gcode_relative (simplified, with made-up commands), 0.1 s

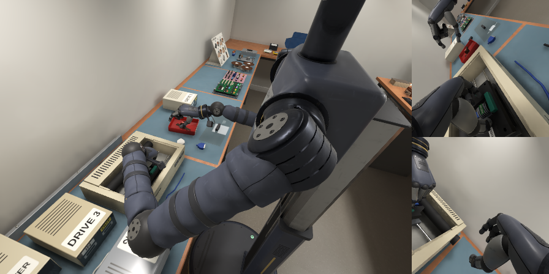R 500 -229 181, 57 10 -82, 76 31 57, 32, tips 15 14 124, 15 79 125, 6 43 74, -10 41 66, -21 39 59. L 508 15 90, 18 1 -98, -4 100 0, 33, tips 15 -12 124, 15 -77 125, 6 -43 75, -10 -40 66, -22 -39 60. Base. Camera 130 491 764, 21 -74 -63, -93 -35 10

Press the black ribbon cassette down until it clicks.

T1 G91 G1 X0.0 Y0.0 Z0.0 A0.0 B0.0 C0.0 S32.0
T2 G91 G1 X0.0 Y0.0 Z0.0 A0.0 B0.0 C0.0 S29.8
T2 M100 (thumb) -0.7 -1.1 0.2
